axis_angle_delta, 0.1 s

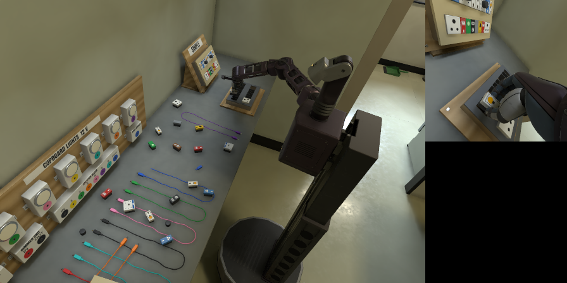R 547 -495 115, 0 0 -100, 26 -97 0, 17, tips 13 25 105, 20 55 105, 5 55 105, -9 35 47, -18 35 43. Base. Camera 80 835 1026, 28 -66 -70, -88 -47 10

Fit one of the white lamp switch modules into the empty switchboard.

position: -0.8 -1.8 -1.3; rotation: -0.04 0.06 -1.00 7.0; gripper: 0.3; thumb: 0.2 1.2 -0.4; index: -0.1 -0.6 -0.2; middle: 0.0 -0.6 -0.2; ring: 0.0 0.0 0.0; little: 0.0 0.0 0.0
base: 0.0 0.0 0.0
